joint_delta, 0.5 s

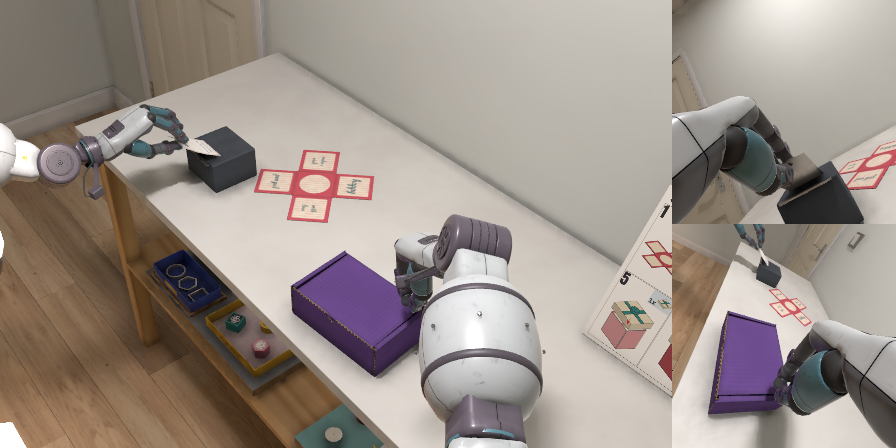R joints 125 46 -84 93 106 -59 -25, 809 -112 131, 2 5 -100, 38 92 5, 0, tips 21 50 153, 30 65 155, 6 63 154. L joints 65 96 -53 116 -51 -33 140, 741 540 131, 83 -1 -56, -56 0 -83, 0, tips 22 -47 152, 29 -64 154, 5 -64 154. Torso joints 297. Base. Camera 156 -718 1034, 48 60 -64, 78 -63 0

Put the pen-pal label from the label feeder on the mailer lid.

R506500491500505504499500t500503500i499498499m500500500 L536464557614749434238500t501493498i500505498m500503498 B500500500
